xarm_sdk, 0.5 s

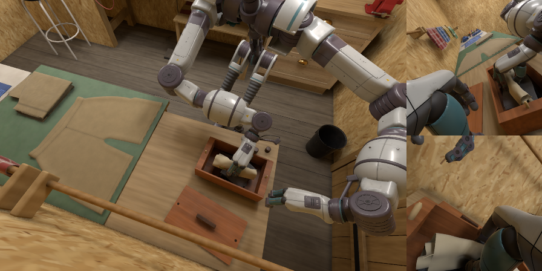R 666 322 862, 40 -4 -91, 91 3 40, 3, tips 20 39 152, 30 61 155, 6 65 153. L 709 520 988, 6 -16 -99, -39 90 -17, 44, tips 21 -26 153, 30 -90 155, 6 -90 154. Camera 974 356 1690, -40 -27 -88, -59 81 2
right.set_servo_cartesian([666.2, 322.5, 861.8, 156.2, 2.9, 90.5])
right.set_gripper_position(23)
right.move_thumb(20.4, 39.5, 152.2)
right.move_index(30.3, 61.4, 154.6)
right.move_middle(6.4, 64.7, 153.2)
left.set_servo_cartesian([708.8, 520.0, 988.2, -170.3, -0.7, -156.5])
left.set_gripper_position(316)
left.move_thumb(21.4, -25.6, 153.0)
left.move_index(29.8, -90.0, 154.6)
left.move_middle(5.6, -90.4, 154.2)

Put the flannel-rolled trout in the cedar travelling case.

right.set_servo_cartesian([663.8, 321.7, 859.8, 156.6, 3.0, 90.8])
right.set_gripper_position(21)
right.move_thumb(21.9, 41.0, 151.7)
right.move_index(29.8, 66.9, 154.6)
right.move_middle(5.4, 73.2, 153.8)
left.set_servo_cartesian([709.0, 519.9, 988.5, -170.3, -0.7, -156.5])
left.set_gripper_position(315)
left.move_thumb(21.3, -25.7, 153.0)
left.move_index(29.8, -89.9, 154.6)
left.move_middle(5.5, -90.8, 153.8)
